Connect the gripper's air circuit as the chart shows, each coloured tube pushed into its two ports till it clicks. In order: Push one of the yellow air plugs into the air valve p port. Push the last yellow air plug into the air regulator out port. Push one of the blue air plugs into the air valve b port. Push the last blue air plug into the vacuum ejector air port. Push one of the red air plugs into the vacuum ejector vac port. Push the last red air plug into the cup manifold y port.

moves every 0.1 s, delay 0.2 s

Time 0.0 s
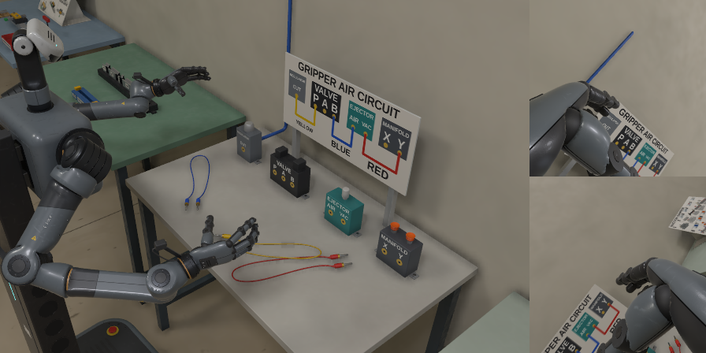C536 R483723510534483593592486464096t517487622i529606624m506607625r482607621e358740490 L443709685575495434440537429096t517513622i529394624m506393625r482393621e308740678

hold
R500497500 L500498500
R500491500e500491500 L500491500e500491500
R500483500e500483500 L500483500e500482500
R500477500e500478500 L500476500e500478500
R500475500e500477499 L499475500e500477501
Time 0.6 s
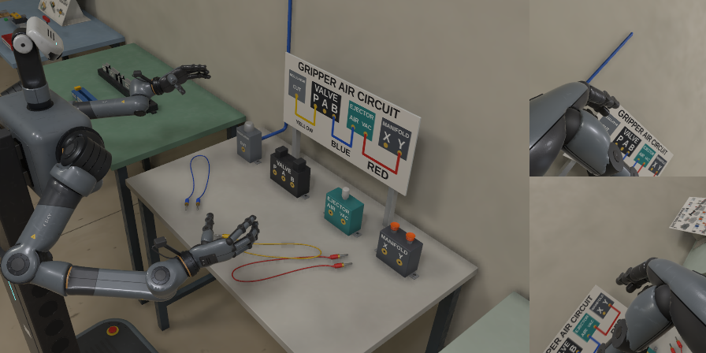C536 R483719510534483593592486464096t517487622i529606624m506607625r482607621e358736490 L443705685575495434440537429096t517513622i529394624m506393625r482393621e308736679

R500475500e500477499 L500475500e500477501
R500477500e500478500 L500478500e500478500
R500478500e500478500 L500478500e500478500
R500479500e500479500 L500479500e500479500
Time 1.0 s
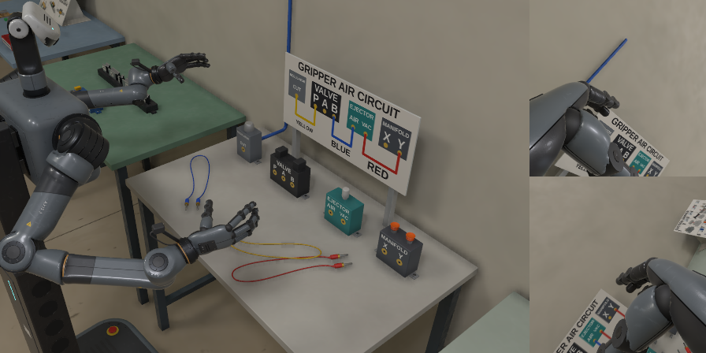C536 R483708510534483592592486464096t517487622i529606624m506607625r482607621e358726490 L443695685575495434440537429096t517513622i529394624m506393625r482393621e308726679

R499484500e500481501 L500483500e500481499
R499492500e500487502 L500492500e500487498
R500498500
hold
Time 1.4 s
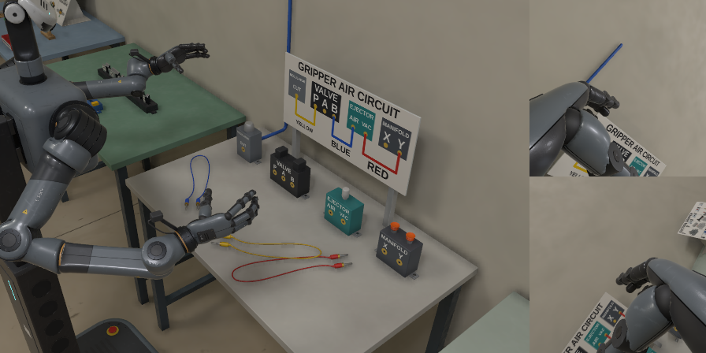C536 R483701510534483593592486464096t517487622i529606624m506607625r482607621e358718490 L443688685575495434440537429096t517513622i529394624m506393625r482393621e308718678

hold
hold
hold
B500500497
B501500489
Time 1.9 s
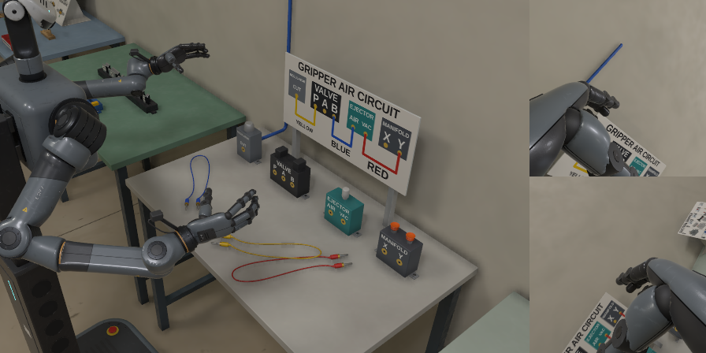C536 R483701510534483593592486464096t517487622i529606624m506607625r482607621e358718490 L443688685575495434440537429096t517513622i529394623m506393625r482393621e308718678

B502500478
L501500499 B503500467
R501500499 B503500458
R500500498 B504500449
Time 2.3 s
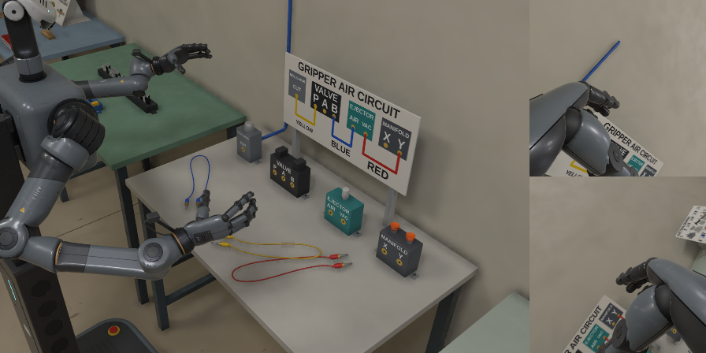C536 R481701505538483591591486460096t517487622i529606624m506607625r482607621e354718490 L448688681573495431438537431096t517513622i529394623m506393625r482393621e315718681

L501499499 B505500442
B506500436
R500500500 B506500430
B506500424
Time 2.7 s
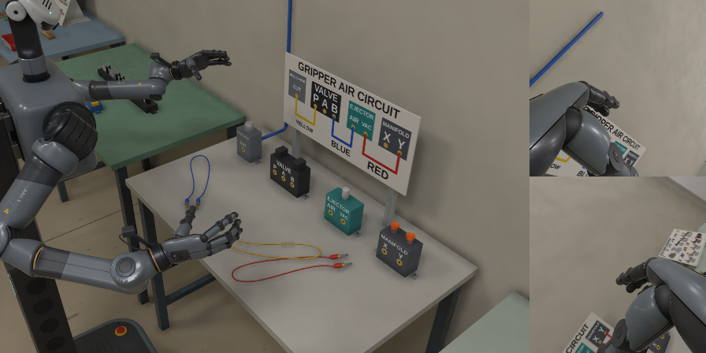C536 R471701485551483584583486446096t517487622i529606624m506607625r482607621e343718490 L466688664561495421427537442096t517513622i529394623m506393625r482393621e336718685

L500500499 B506499420
R499500499 B507499418
B507499418
B507499419
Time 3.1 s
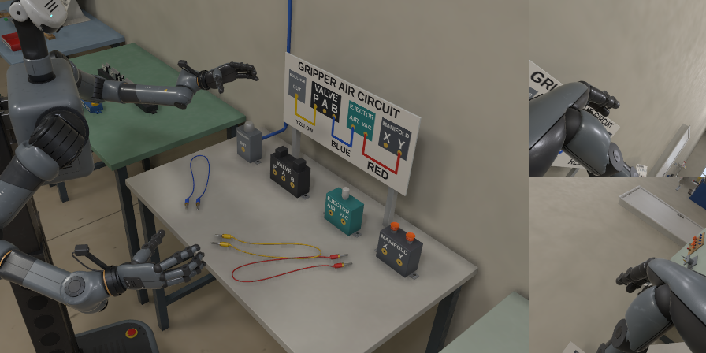C536 R451701460569483570569486429096t517487622i529606624m506607625r482607621e327718495 L487688635541495409416537460096t517513622i529394623m506393625r482393621e366718685

B506499421
B506499424
B506499429
B506499435
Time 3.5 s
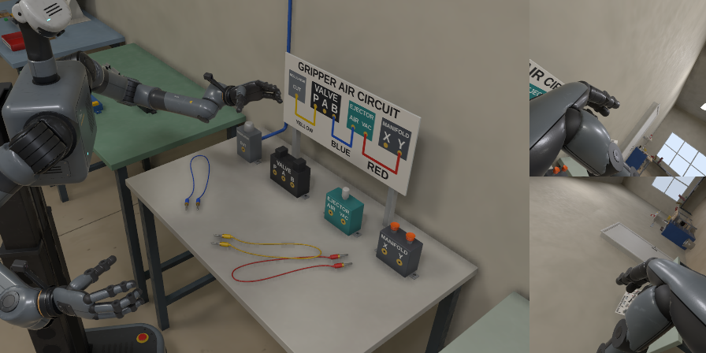C536 R424701439584483552550486414096t517487622i529606624m506607625r482607621e312718502 L502688601518495402409537481096t517513622i529394623m506393625r482393621e395718679

B505500442
B504500449
B503500457
R500499501 B503500467
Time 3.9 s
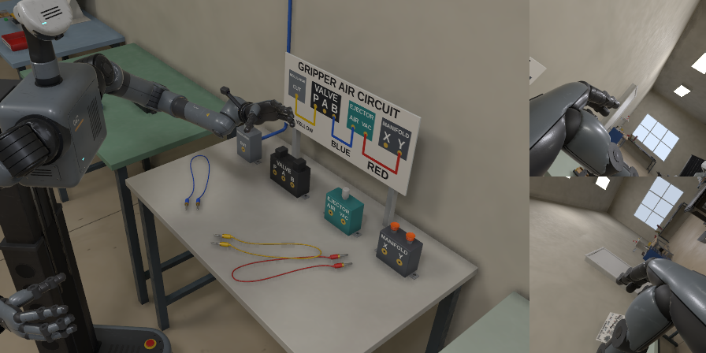C536 R398701427593483533531486406096t517487622i529606624m506607625r482607621e303718510 L507688569498495400407537500096t517513622i529394623m506393625r482393621e416718669

L499499502 B502500477
R501500500 L500500502 B501500487
R502500501 L501500502
hold
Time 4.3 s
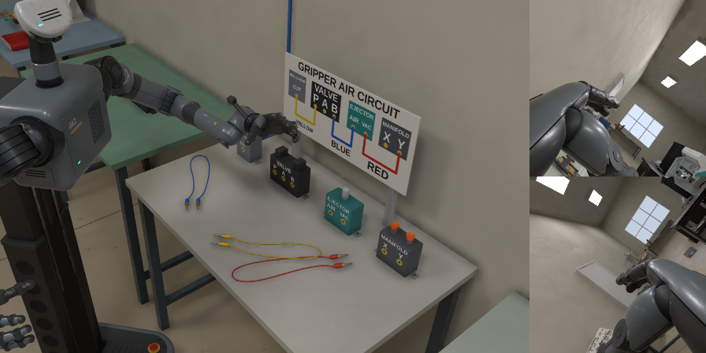C536 R388701424595483526524486404096t517487622i529606623m506607625r482607621e300718514 L507688558490495401407537507096t517513622i529394623m506393625r482393621e424718664

hold
hold
hold
hold
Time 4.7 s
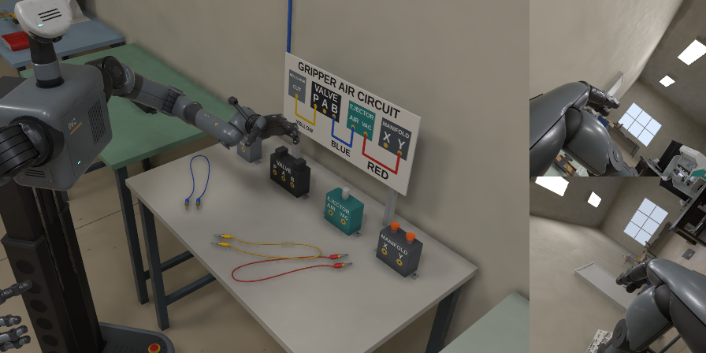C536 R388701424595483526524486404096t517487622i529606624m506607625r482607621e300718514 L507688558490495401407537508096t517513622i529394624m506393625r482393621e424718664

hold
Lr501516502
Lr504543493
Lr505561466
Lr503546449
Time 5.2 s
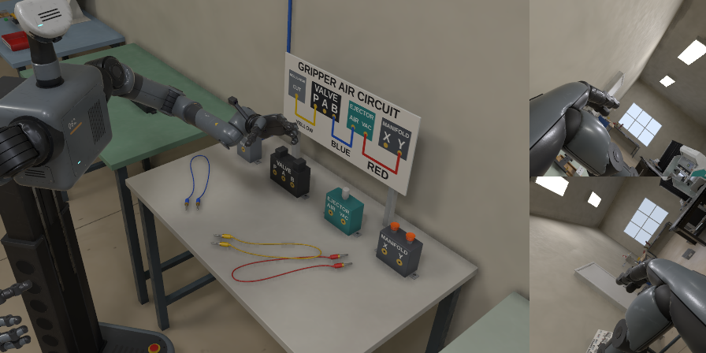C536 R388701424595483526524486404096t517487622i529606624m506607625r482607621e300718514 L507688558490495401407537507096t517513622i529394623m506393625r484414622e424718664

Lr501521460
hold
Lr500501493
Lt500499501i500501501m500502500r500499495
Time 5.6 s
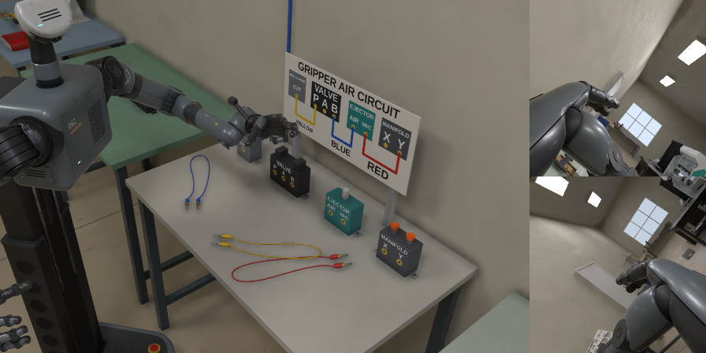C536 R388701424595483526524486404096t517487622i529606624m506607625r482607621e300718514 L507688558490495401407537507096t517513622i529394623m506393625r487461572e424718664

L499504501t500493502i499507501m500507500
L497509502t500489502i499511501m500512500
L497509502i499514500m500512500
Lt500489500i499512500m500512500
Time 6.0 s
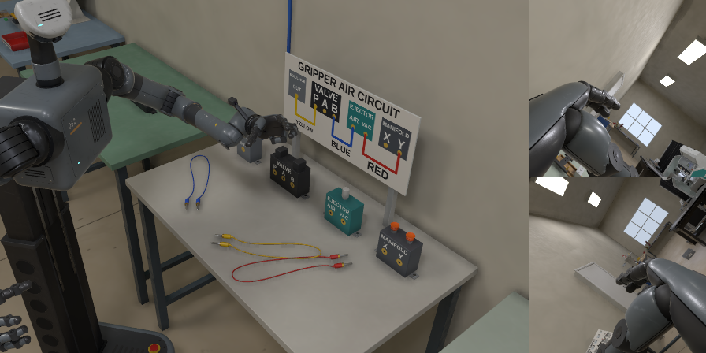C536 R388701424595483526524486404096t517487622i529606623m506607625r482607621e300718514 L507690558490495401407537507085t517504624i528404625m506403625r487460567e423718664

Lt500490500i499512500m500512500
Lt500490499i499513500m500512500
Lt500490500i499512500m500512500
Lt500489500i499512500m500512500
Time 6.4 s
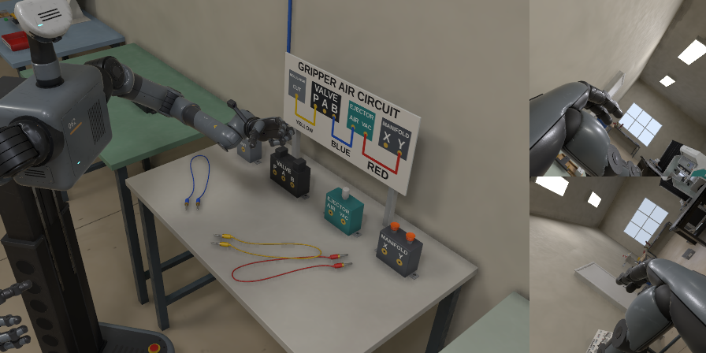C536 R388701424595483526524486404096t517487622i529606624m506607625r482607621e300718514 L507691558490495401407537507060t517494624i527418625m506416625r487460567e423719664

L501502500501499499500t500489500i500505500m500512500
L504507500504498499500t500490500i500505500m500505500
L506511499506497498500t500494500i500501500m500502500
L507515498508496497500t500493499i499507499m500505499r500500499e502496502
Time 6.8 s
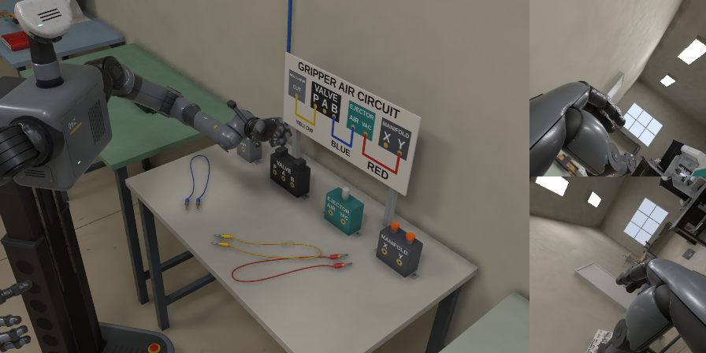C536 R388701424595483526524486404096t517487622i529606624m506607625r482607621e300718514 L507692558491498400408538507035t517481624i526429625m506430625r487460567e423719664

L508520498511495496500t500499500i500502500m500502500r500501500e503495503
L509525498514494495500t500497500i500502500m500502500r500501500e503495502
L509531498516495494500t501487497i500505499m500505498r500500498e503495502
L508535499519496494500t500498500i500499500m500499500r500499500e503495502
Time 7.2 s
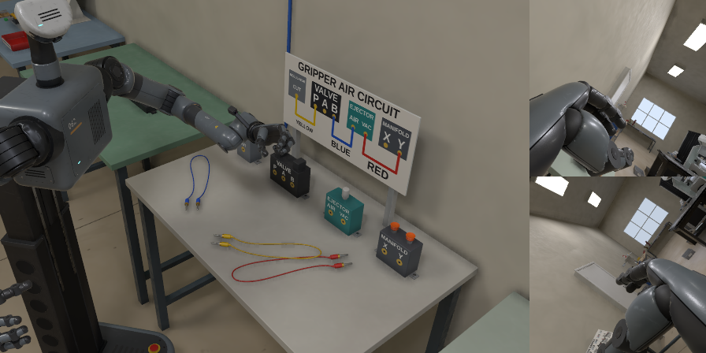C536 R388701424595483526524486404096t517487622i529606623m506607625r482607621e300718514 L511701557499513401410542507027t517476624i525433624m506432624r487460567e424717665

L508540501521496494500m500498501e503495502
L507544502523498493500m500497501r500500501e503493503
L503548504526500493500e504492504
L497551505528503493500e504492504
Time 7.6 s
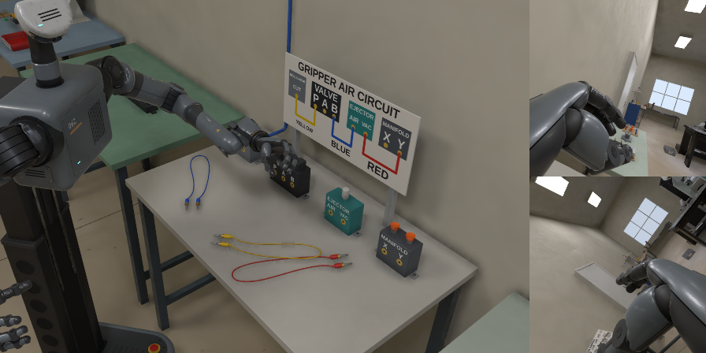C536 R388701424595483526524486404096t517487622i529606623m506607625r482607621e300718514 L515719558507542409413548516025t517473623i525432624m506432625r487459567e426715666

L496552509529506492500e504492503
L491552511529509493500e504492503
L487552514529512493500e504492503
L484550517528515493500e504491503
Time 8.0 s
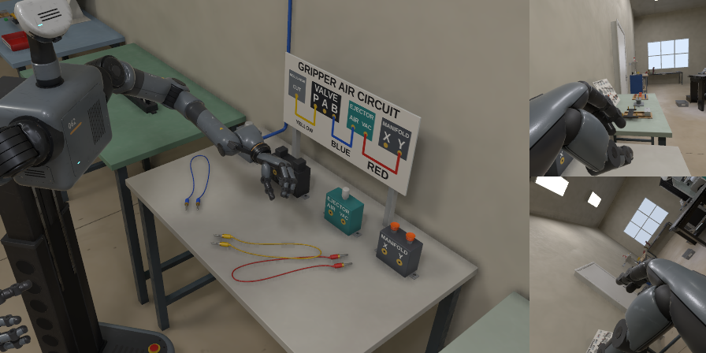C536 R388701424595483526524486404096t517487622i529606623m506607625r482607621e300718514 L513743562507575434421545542026t517474624i525432624m506432624r487460567e427712667

L480547518526518494500e505490503
L477543520524521495500e504491503
L475538520521523496500e504491503
L473534520519524497500e504491503
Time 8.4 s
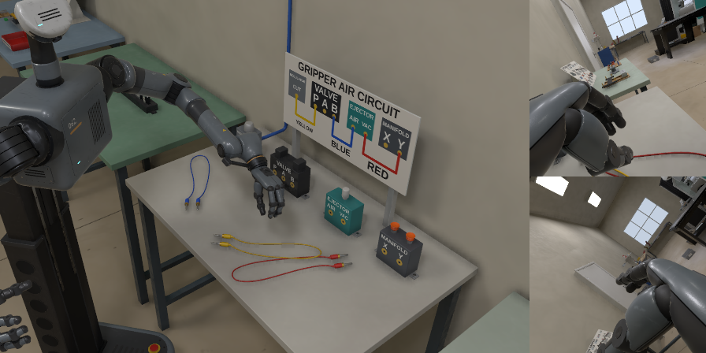C536 R388701424595483526524486404096t517487622i529606624m506607625r482607621e300718514 L505765572502594466440528575026t517474624i525432624m506432624r487460567e429708668

L473530521516524497500
L475524519513524498500
L476520518510523499500
L477516517508522499500
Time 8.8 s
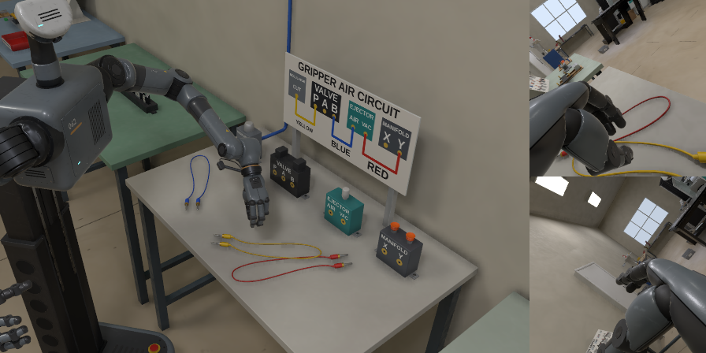C536 R388701424595483526524486404096t517487622i529606624m506607625r482607621e300718514 L493778581498599489472510596026t517474624i525432624m506432624r487460567e430705670

L479513515505520499500e502493502
L482510512503517500500e503493501
L485507510502514500500e503495500
L488506508502512501500
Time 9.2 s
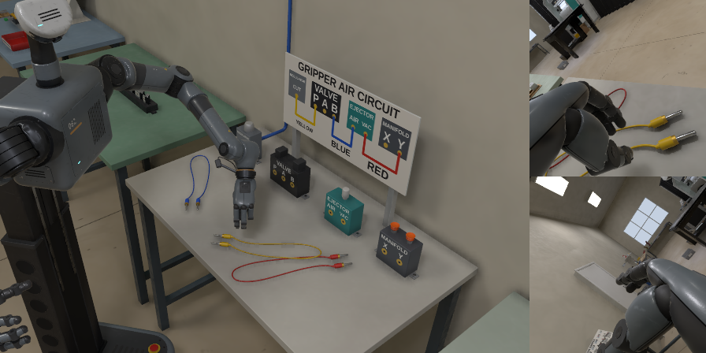C536 R388701424595483526524486404096t517487622i529606623m506607625r482607621e300718514 L484784588498600498502502600026t517474624i525432624m506432624r487460567e431702670

L491504505501509501500
L495502503500505500500
L497500502500502500500
hold
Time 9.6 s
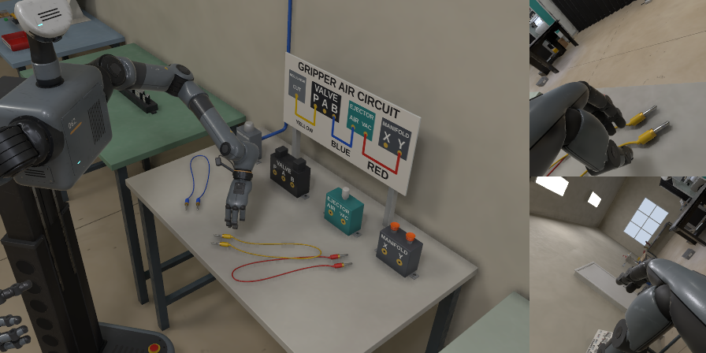C536 R388701424595483526524486404096t517487622i529606624m506607625r482607621e300718514 L480786591497600500515500599026t517474624i525432624m506432624r487460567e431702671

hold
L500501499
L499506497
L497512495
L494519493
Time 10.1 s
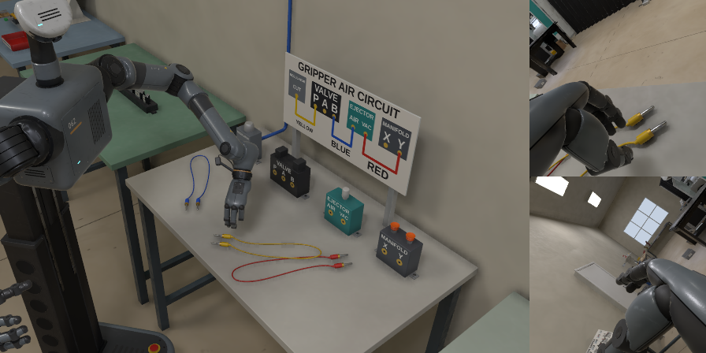C536 R388701424595483526524486404096t517487622i529606624m506607625r482607621e300718514 L479786591497600500516500599026t517474624i525432624m506432624r487460567e431702670

L493525492500499500500
L495525494
L498520496
L499512499e502503496
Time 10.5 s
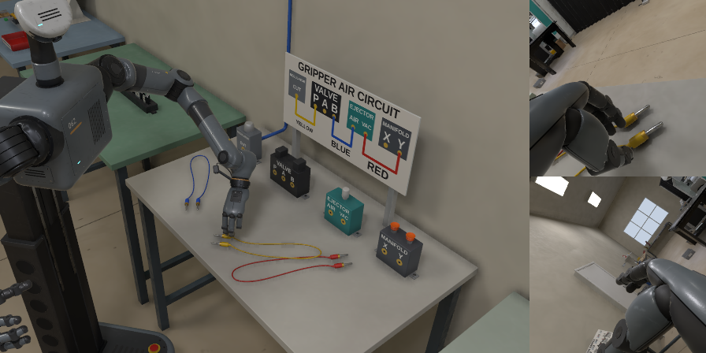C536 R388701424595483526524486404096t517487622i529606623m506607625r482607621e300718514 L477795588496600500515500599026t517474624i525432624m506432624r487460567e430708667

L499507500
L501503500
hold
hold
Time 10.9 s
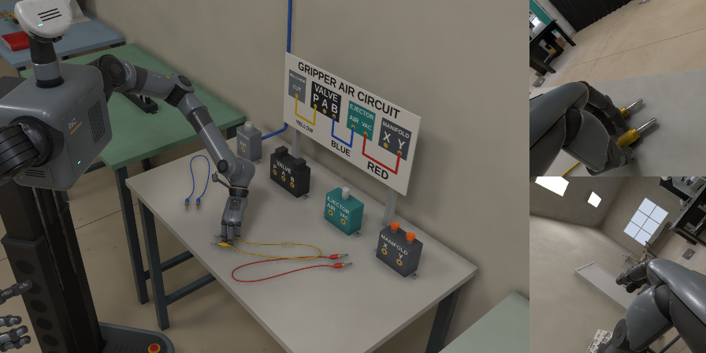C536 R388701424595483526524486404096t517487622i529606624m506607625r482607621e300718514 L477800587497600500515500599026t518474623i525432624m506432624r487460567e431709665

L500502500500500500500t499497500i500502500m500502500
Lt499494500i500504500m500505500
Li500504500
Li500504500m500505500
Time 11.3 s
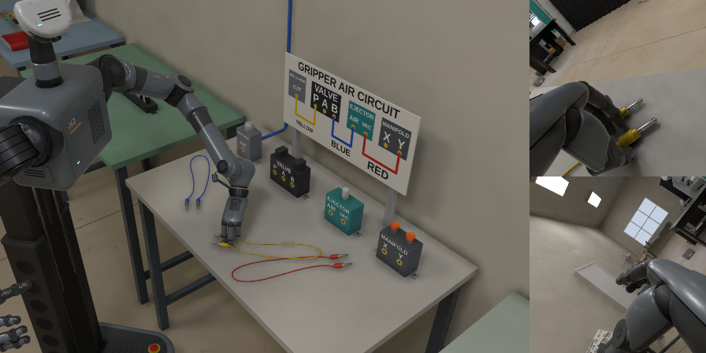C536 R388701424595483526524486404096t517487622i529606624m506607625r482607621e300718514 L477800587497600501515500599024t518474624i525433624m506433624r487460567e431709665

Lt500495500i500504500m500505500
Lt500495500i500504500m500505500
Lt500494500i500505500m500505500
Lt500493499i500505500m500505500
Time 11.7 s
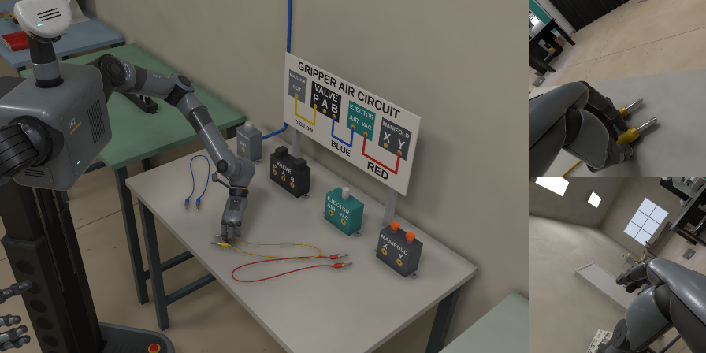C536 R388701424595483526524486404096t517487622i529606624m506607625r482607621e300718514 L477799588497600501515500599015t517470624i525438625m506440625r487460567e431709666

Lt500497499i500505500m500505500
Li500499500m500506500
Li500499499m500506499
Lm500507499
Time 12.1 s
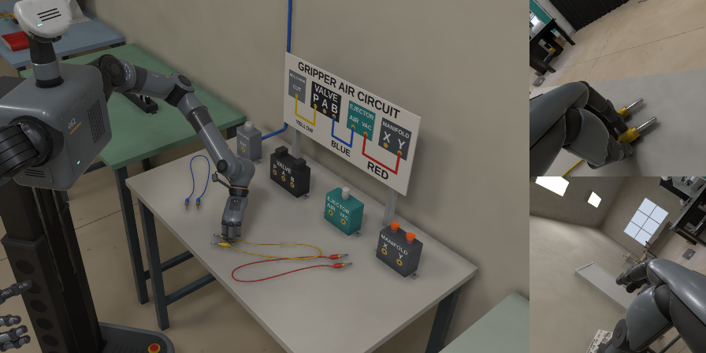C536 R388701424595483526524486404096t517487622i529606623m506607625r482607621e300718514 L477799587497600501515500599010t517470624i524442625m506444625r487460567e431709665

Li500501500m500505499
Lt500490497i500505499m500504497r500500499
Lt501482495i499508498m500506496r500500497
Lt501478493i499510497m500509495
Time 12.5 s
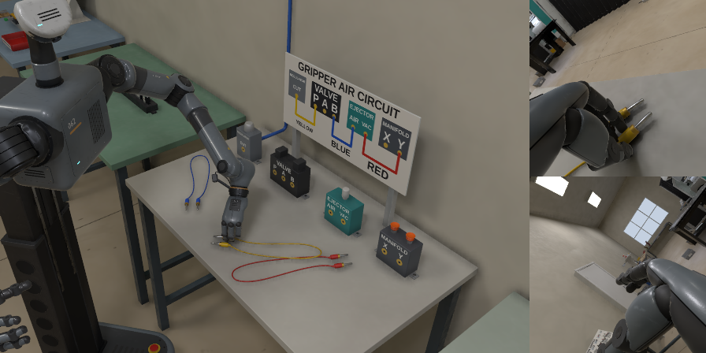C536 R388701424595483526524486404096t517487622i529606623m506607625r482607621e300718514 L477799587497600500515500599009t518470624i525441625m506448625r487460566e431709665

Lr500500497
Lr500500497
Lr500500497
Lr500500497
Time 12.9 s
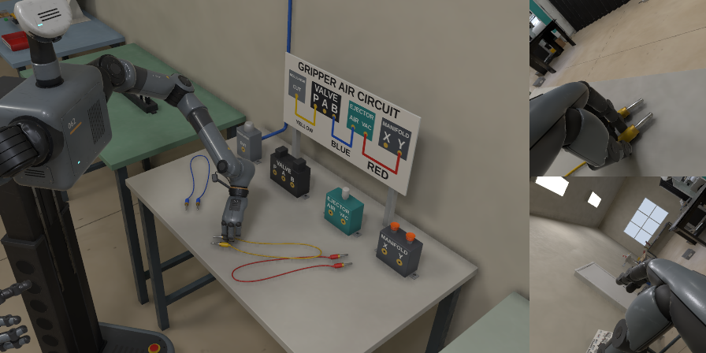C536 R388701424595483526524486404096t517487622i529606624m506607625r482607621e300718514 L477799587497600500515500599007t517468624i525441625m506448625r487460563e431709665

Lt501479493r500500497
hold
L499498501500499500500r500499498
L500492502500498500500
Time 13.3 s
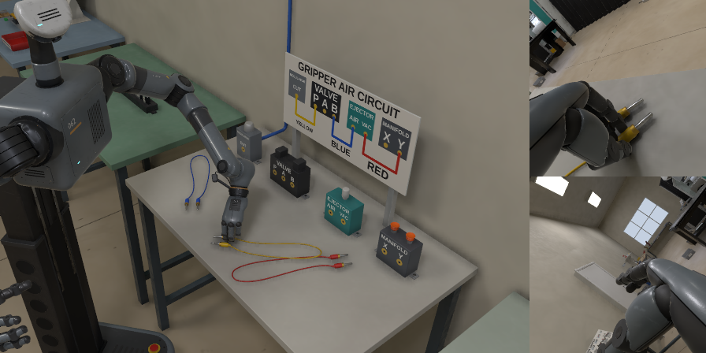C536 R388701424595483526524486404096t517487622i529606623m506607625r482607621e300718514 L477799587497600500515500599007t517468624i525441625m506448625r487460559e431709665

L501481504500493498500
L501474508500486496500i499511496r500499499
L500475512499478494500
L499479514498473492500
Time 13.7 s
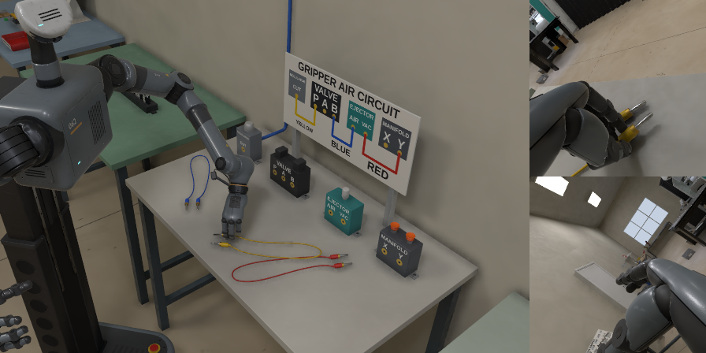C536 R388701424595483526524486404096t517487622i529606623m506607625r482607621e300718514 L477794588499600501507499600007t517467624i525441625m506447625r487459558e428704671

L500484514497471492500
L500488514496470493500
L501492515496469494500
L501494516495468494500
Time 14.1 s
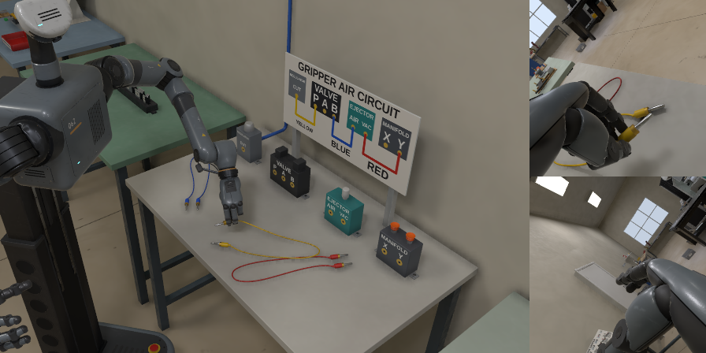C536 R388701424595483526524486404096t517487622i529606624m506607625r482607621e300718514 L478786594510599500468503595007t517467624i525441625m506447625r487458557e414703681

L502495517495468495500
L503496519495468496500
L503497519494468497500
L503498519494468498500
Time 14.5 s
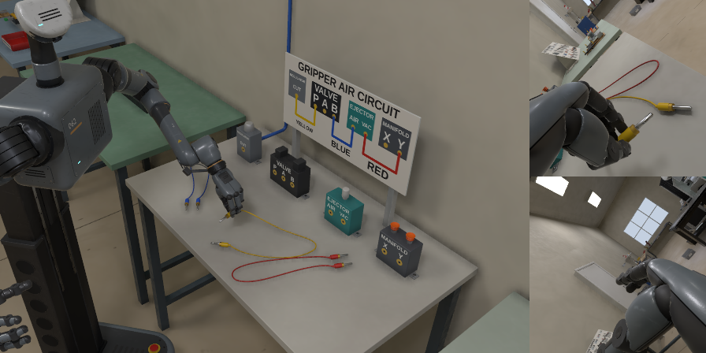C536 R388701424595483526524486404096t517487622i529606623m506607625r482607621e300718514 L479782600518598498430514570007t517467624i525441625m506447625r487458557e390719679

L503499520493468499500
L502500519492468500500
L502501519492468501500
L503501519491468502500
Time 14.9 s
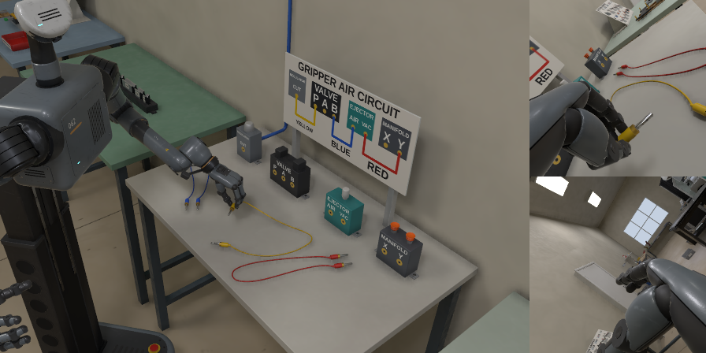C536 R388701424595483526524486404096t517487622i529606623m506607625r482607621e300718514 L480781608521598496407522529007t517467624i525441625m506447625r487458557e371732664

L503501518490469503500
L502501518490470504500
L503502518489470505500e497513464
L503502518489470505500e504511469
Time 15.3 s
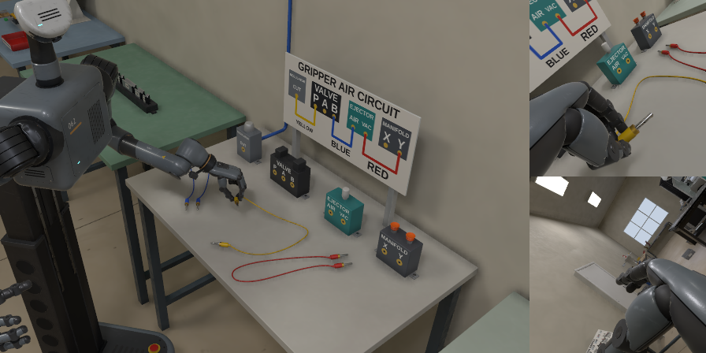C536 R388701424595483526524486404096t517487622i529606623m506607625r482607621e300718514 L481780615521597491404519482007t517467624i525441625m506447625r487458557e363740647

L503503517489470506500e510508481
L502503517488470507500e516506493
L503503518488471507500e519505497
L503503518488471508500e521504499
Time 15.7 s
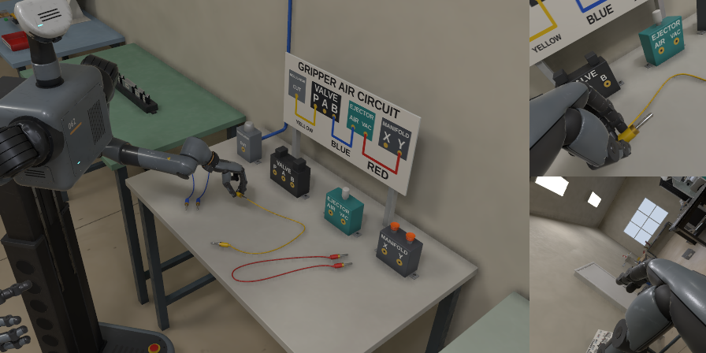C536 R388701424595483526524486404096t517487622i529606624m506607625r482607621e300718514 L483781623520596483420506440007t517467624i525441625m506447625r487458557e367744639

L503503517488471508500e524503501
L504503517489471508500e525503499
L504504517490472509500e525503498
L504504516490472509500e526502496
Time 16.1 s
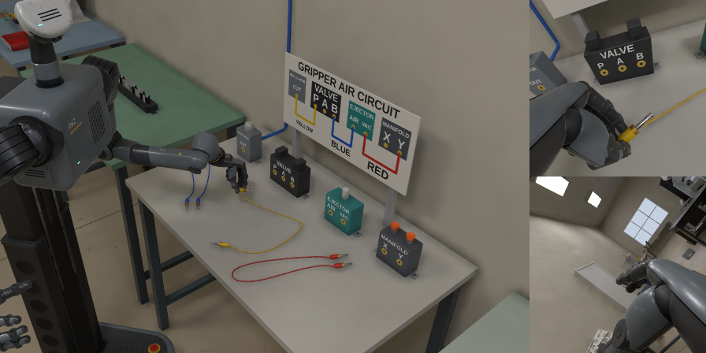C536 R388701424595483526524486404096t517487622i529606623m506607625r482607621e300718514 L484782630519595473454485412007t517467624i525441625m506447625r487458557e376745638

L504505517490471509500e526501498
L504506517490471509500e527500498
L505507518491471509500e528500495
L506508518492471509500e528498499
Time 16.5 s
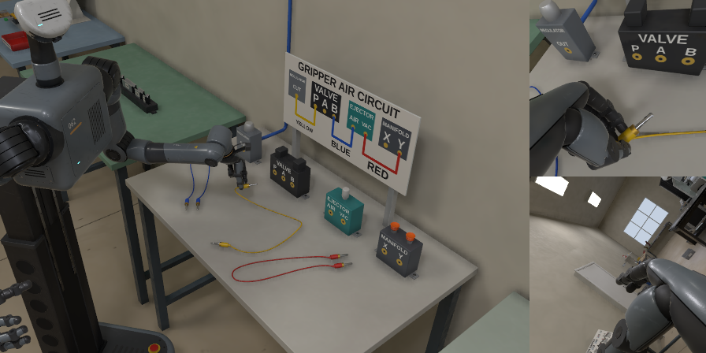C536 R388701424595483526524486404096t517487622i529606623m506607625r482607621e300718514 L486784637520592467498467406007t517467624i525441625m506447625r487458557e387746637

L507511518493472508500e528496499
L508513518495475507500
L507513515496481505500
L505511510498487503500
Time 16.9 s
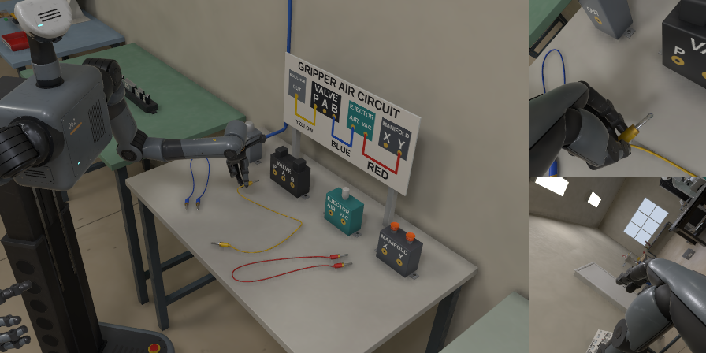C536 R388701424595483526524486404096t517487622i529606623m506607625r482607621e300718514 L489788645524591466541458419007t517467624i525441625m506447625r487458557e399744635

L503506505499494502500
L501501502500498501500
hold
hold
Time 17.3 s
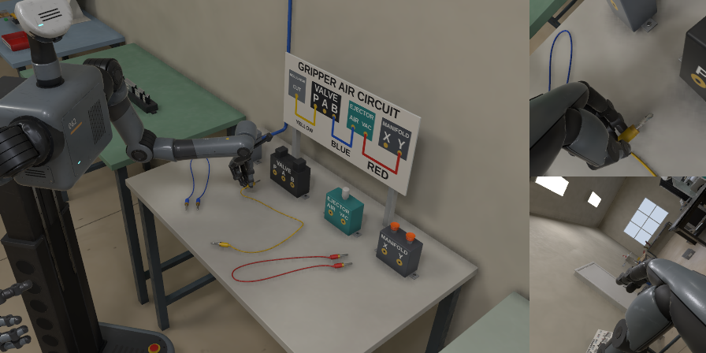C536 R388701424595483526524486404096t517487622i529606623m506607625r482607621e300718514 L491791649525591467556458428007t517467624i525441625m506447625r487458557e403744634

L504500503501501499500
L508499507501503498500
L514498513501505498500
L519498517502505498500
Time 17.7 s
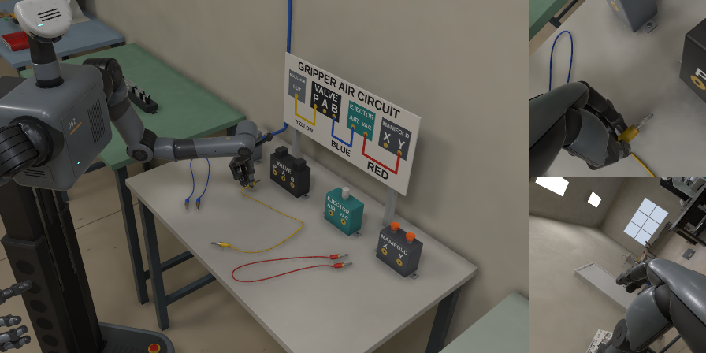C536 R388701424595483526524486404096t517487622i529606623m506607625r482607621e300718514 L492791650526591467555458427007t517467624i525441625m506447625r487458557e404743635

L520497518502505498500
L518498516501505498500
L515498513
L512499511501501499500
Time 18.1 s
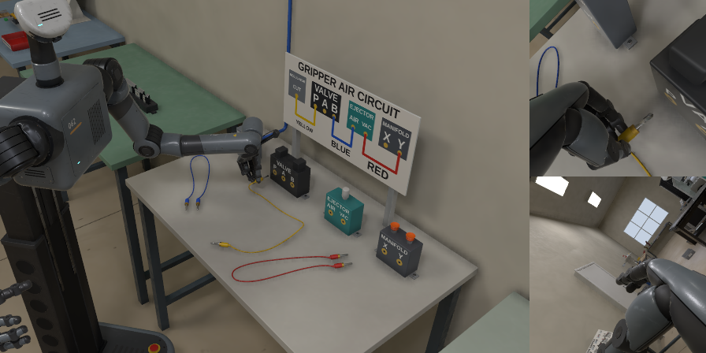C536 R388701424595483526524486404096t517487622i529606623m506607625r482607621e300718514 L500790657525591467548459423007t517467624i525441625m506447625r487458557e410740639

L510499508
L510499508
L510499507
L509500507
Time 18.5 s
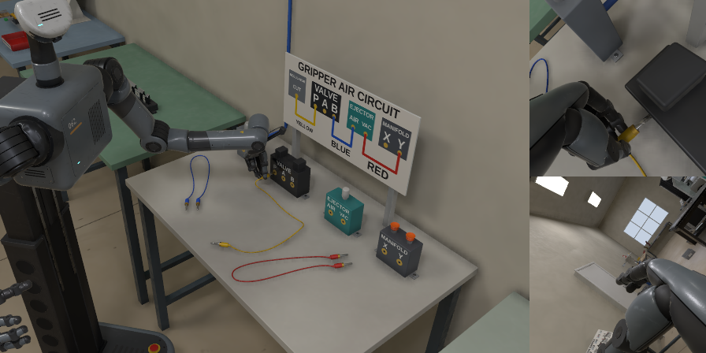C536 R388701424595483526524486404096t517487622i529606624m506607625r482607621e300718514 L505789661526591467546459421007t517467624i525441625m506447625r487458557e415738640

L510499507
L510499507
L511499508501500498500
L512499509502500497500
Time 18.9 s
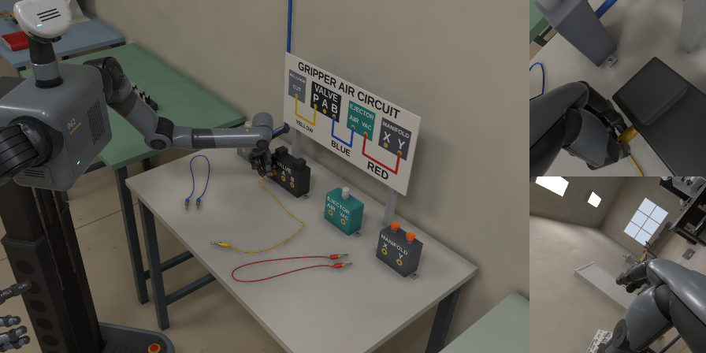C536 R388701424595483526524486404096t517487622i529606623m506607625r482607621e300718514 L508790663525591467546459422007t515467624i525441625m506447625r487458557e419736641

L510501507
L508500506502500498500
hold
hold
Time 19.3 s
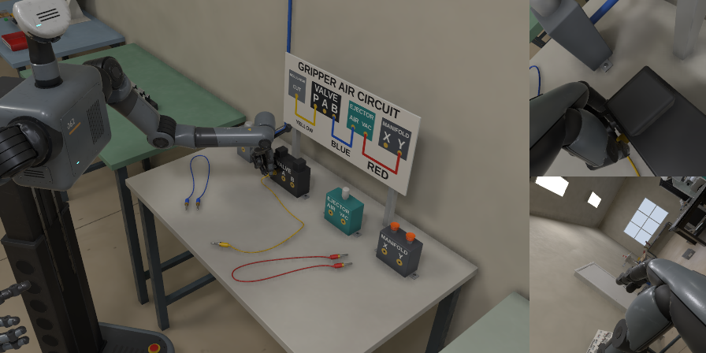C536 R388701424595482526524486404096t517487622i529606624m506607625r482607621e300718514 L510790665526591468546459421007t515467624i525441625m506447625r487458557e420735641

L507500504
hold
Lr500499500
L505500503t503486496i500506498m500504497r500500502
L503500502500501499500t502498498i500497499m500493499r500502506
